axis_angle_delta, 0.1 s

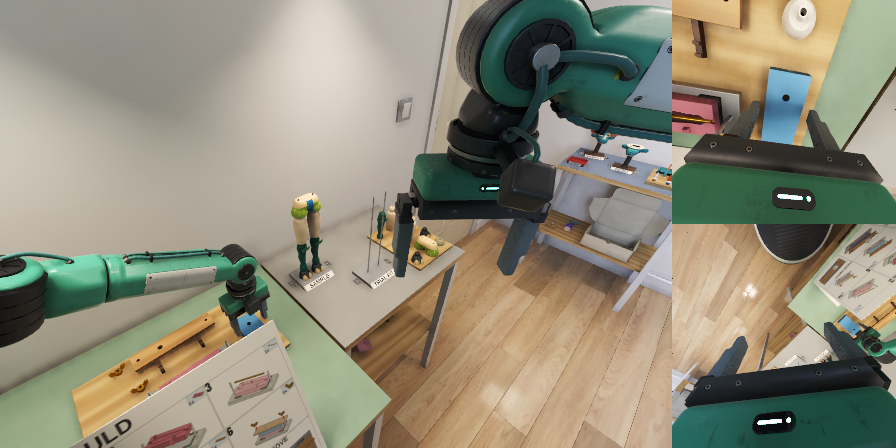R 401 -140 1247, 0 0 -100, 0 100 0, 110. L 675 208 800, 1 0 -100, 67 -74 1, 68. Base. Camera 144 -2 1479, 82 -2 -57, -3 -100 0

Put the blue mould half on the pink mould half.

right position: 0.0 0.0 0.0
left position: 0.0 0.1 -0.5; rotation: 0.05 -0.63 0.77 0.1
base: 0.0 0.0 0.0
